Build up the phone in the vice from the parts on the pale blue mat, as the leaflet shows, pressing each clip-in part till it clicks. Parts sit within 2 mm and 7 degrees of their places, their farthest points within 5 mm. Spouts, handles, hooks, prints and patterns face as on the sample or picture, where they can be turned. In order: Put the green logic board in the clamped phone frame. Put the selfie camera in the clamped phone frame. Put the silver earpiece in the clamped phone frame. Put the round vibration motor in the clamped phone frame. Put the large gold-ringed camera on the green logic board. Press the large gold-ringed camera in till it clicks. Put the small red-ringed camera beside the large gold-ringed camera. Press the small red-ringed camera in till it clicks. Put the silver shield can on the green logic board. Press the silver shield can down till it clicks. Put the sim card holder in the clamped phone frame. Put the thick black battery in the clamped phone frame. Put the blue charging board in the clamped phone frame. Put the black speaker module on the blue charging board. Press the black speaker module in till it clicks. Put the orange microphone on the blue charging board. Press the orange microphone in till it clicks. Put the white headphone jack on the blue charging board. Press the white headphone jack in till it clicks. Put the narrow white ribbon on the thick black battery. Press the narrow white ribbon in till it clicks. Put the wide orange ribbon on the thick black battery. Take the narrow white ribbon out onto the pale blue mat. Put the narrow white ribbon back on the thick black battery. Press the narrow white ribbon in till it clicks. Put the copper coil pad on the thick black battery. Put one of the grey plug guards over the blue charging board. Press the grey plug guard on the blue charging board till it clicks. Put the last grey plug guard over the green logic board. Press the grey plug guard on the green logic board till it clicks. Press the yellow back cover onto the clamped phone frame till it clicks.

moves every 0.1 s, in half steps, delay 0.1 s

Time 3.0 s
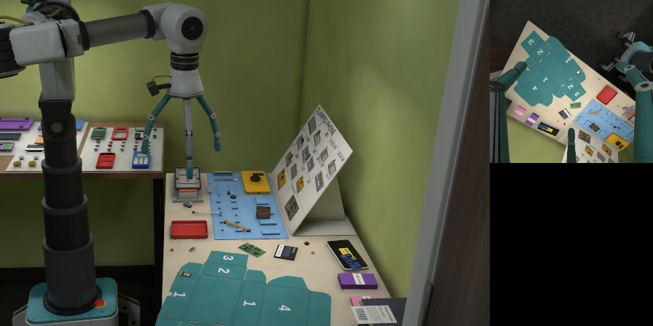C522 R472623566500600500480500598175t500404700i583548700m417548700e383561546

R497498502
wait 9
R500500507t500506500i495497500m505497500
R505506514t500512500i490494500m510494500
R511516526t500512500i490494500m510494500
R516526537t500511500i491495500m509495500
R521534547t500511500i490495500m510495500
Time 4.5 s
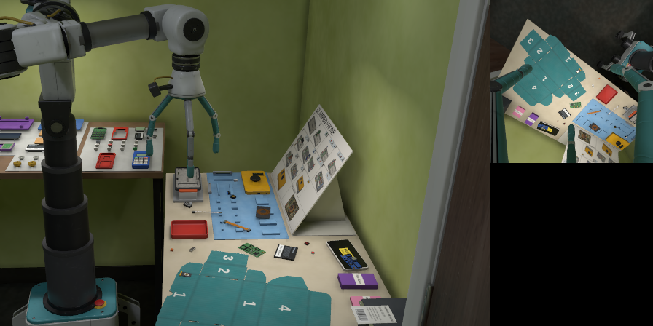C522 R473625569500600500480500598153t500417700i572541700m428541700e385562546

R523538550t500511500i491495500m509495500
R524538552t500511500i491495500m509495500
R524538552t500511500i491494500m509494500
R523536550t500511500i491494500m509494500
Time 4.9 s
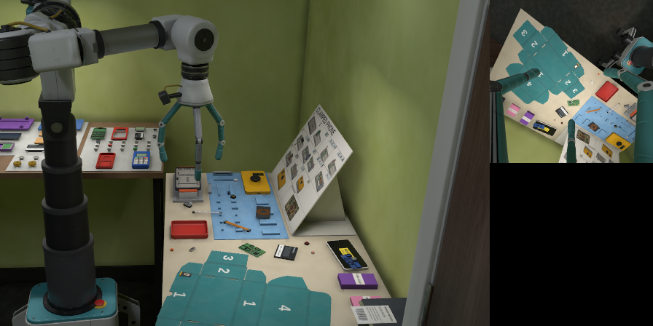C522 R478632577500600500480500598125t500432700i560535700m440535700e392564546

R519534545t500511500i490494500m510494500
R515526536t500511500i490495500m510495500
R510516525t500511500i490495500m510495500
R505506514t500512500i490494500m510494500
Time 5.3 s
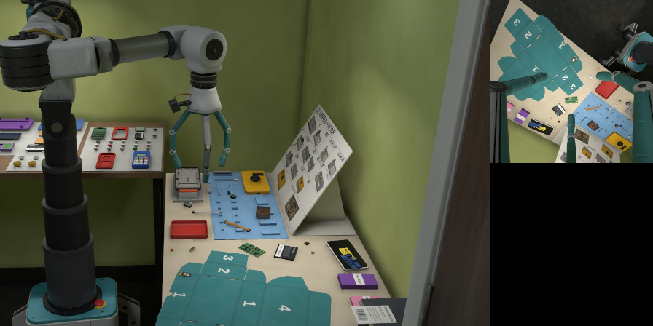C522 R482638584500600500480500598095t500447700i547527700m453527700e398567547

Rt500512491i490494497m510494497
Rt500512480i490494487m510494487
Rt500512470i490494476m510494476
Rt500509479i490494473m510494473
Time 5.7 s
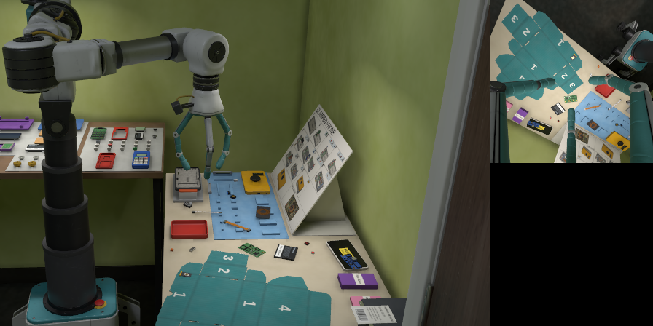C522 R482639585500600500480500598061t500465684i532519690m468519690e399567547

Rt500504490i497499487m503499487
Rt500502498i498499492m502499492
R495494503t500506497i494497495m506497495
Rt500501499i501500500m499500500
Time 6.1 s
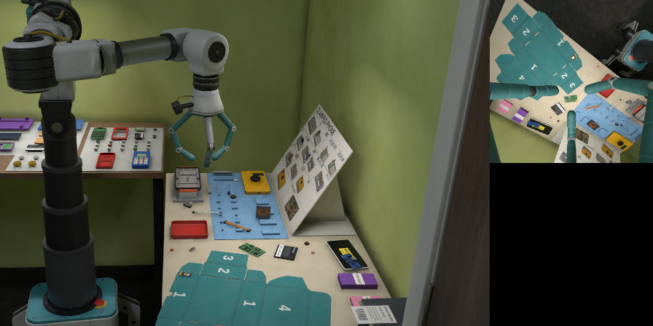C522 R482639585500600500480500598045t500472668i525515669m475515669e399567547

R495494503i501500500m499500500
Rt500497501
hold
hold
